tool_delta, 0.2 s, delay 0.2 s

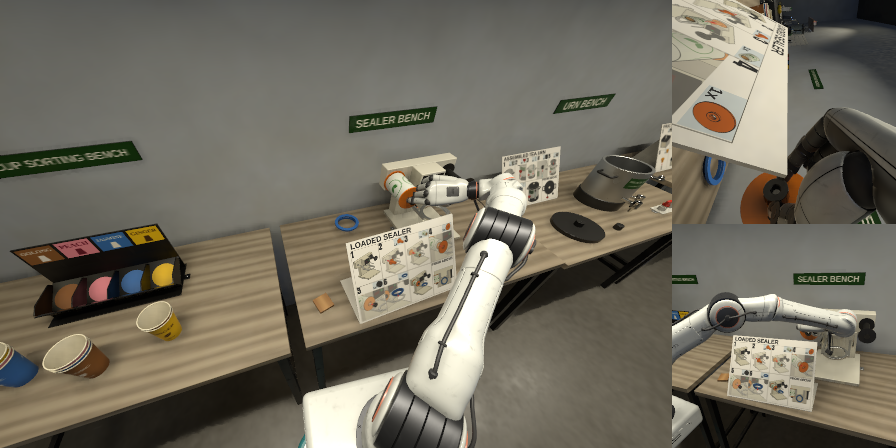R 317 580 775, -40 60 69, -91 -26 -31, 11, tips 18 46 175, 22 91 178, 9 64 89, -15 61 80, -31 60 72. Base. Camera 829, 0 67 74, 100 0 0

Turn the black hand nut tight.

R504502501499501501502t500499500i500501500m500500500r500500500l501500500 B500500500
